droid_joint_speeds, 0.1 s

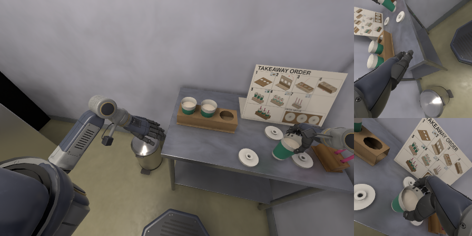R joints 83 70 -86 98 62 -61 14, 496 -388 141, 0 0 -100, 100 2 0, 68, tips 14 9 125, 21 92 126, 4 92 125, -13 88 122, -27 87 110. L joints 76 47 -77 109 67 -90 -56, 405 250 101, 11 22 -97, -25 95 19, 29, tips 56 -104 74, 27 -143 97, 5 -153 101, -18 -145 97, -40 -123 85. Torso joints 591. Base. Camera 109 15 648, 63 14 -77, 21 -98 0

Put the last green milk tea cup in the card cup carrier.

[-0.45, 0.36, 0.32, -0.05, 0.26, -0.29, 0.19, 0.45, 0.000, 0.000, 0.000, 0.000, 0.000, 0.000, 0.000, 0.000, 0.000, 0.000, 0.000, 0.000, 0.000, 0.000, 0.000, -0.01, 0.00, 0.00, -0.01, 0.00, 0.00, 0.00, 0.69, 0.000, 0.000, 0.000, 0.000, 0.000, 0.000, 0.000, 0.000, 0.000, 0.000, 0.000, 0.000, 0.000, 0.000, 0.000, 0.001, 0.000, 0.000, 0.00]
